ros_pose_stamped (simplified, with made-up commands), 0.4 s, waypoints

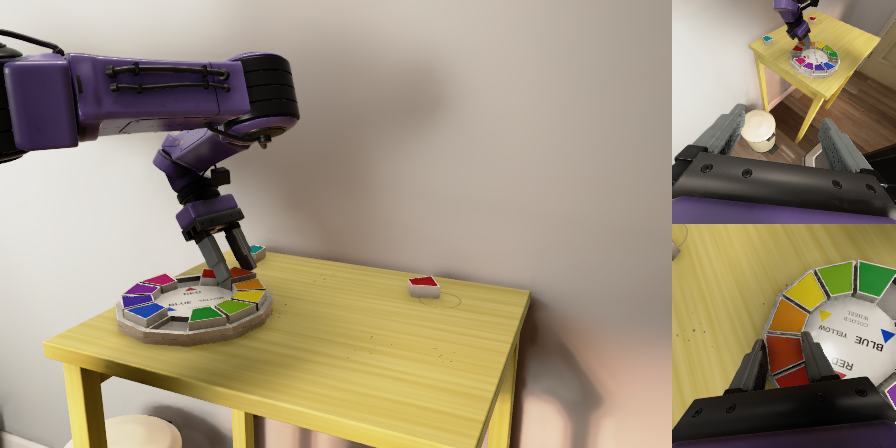R 387 -491 49, -45 -37 -81, -63 77 0, 44. L 448 36 250, 4 -83 -56, -100 1 -10, 94. Camera -555 -445 382, 94 -21 -27, -22 -98 0
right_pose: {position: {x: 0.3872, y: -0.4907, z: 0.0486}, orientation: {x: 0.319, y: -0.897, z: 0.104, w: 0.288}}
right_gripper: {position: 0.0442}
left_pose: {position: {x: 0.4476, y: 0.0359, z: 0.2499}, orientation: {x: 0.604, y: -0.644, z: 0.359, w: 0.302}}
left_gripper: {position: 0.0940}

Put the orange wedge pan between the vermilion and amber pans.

right_pose: {position: {x: 0.3874, y: -0.4907, z: 0.0412}, orientation: {x: 0.319, y: -0.897, z: 0.104, w: 0.287}}
right_gripper: {position: 0.0402}
left_pose: {position: {x: 0.4475, y: 0.0357, z: 0.2500}, orientation: {x: 0.606, y: -0.643, z: 0.360, w: 0.301}}
